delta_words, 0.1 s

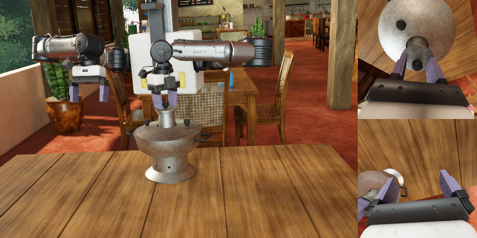R -307 237 1146, -7 95 -30, -97 0 25, 94. L -63 276 1174, 1 100 0, 81 0 58, 46. Base. Camera 526, -2 27 96, 100 7 0

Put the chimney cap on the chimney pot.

R right 0 tipaway 0 L up 18 tipaway 0 open 40
